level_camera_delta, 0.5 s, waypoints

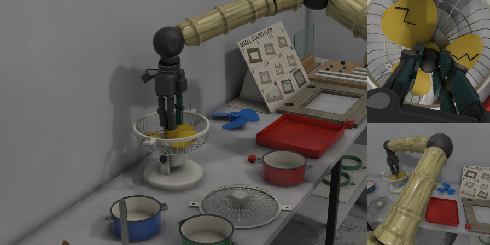R -51 632 1559, 0 100 0, 54 0 84, 26. Camera 822, -1 38 92, 100 2 0

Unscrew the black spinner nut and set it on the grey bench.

R498498498500412500490
